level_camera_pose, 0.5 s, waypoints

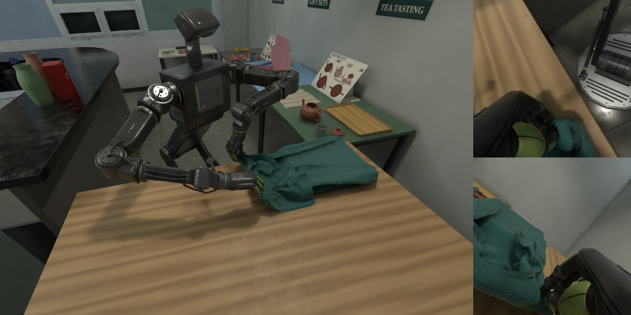R 61 599 551, 52 85 9, 84 -53 14, 0, tips 15 47 121, 24 52 125, 3 54 126, -12 47 122, -28 49 110. L 8 600 766, 44 88 17, 83 -47 30, 0, tips 17 -50 122, 20 -67 125, 4 -59 127, -12 -59 122, -28 -61 110. Base. Camera 1488, -2 63 78, 100 3 0
R515650388552585509584447514000t500500500i500500500m500500500r500500500l500500500 L502650441544588517583453530000t500500500i500500500m500500500r500500500l500500500 B500500500

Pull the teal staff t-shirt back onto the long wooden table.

R508661386560580511578439514000t504524487i495483491m501490495 L495661440553582519578443528000t502474485i500514496m501513494
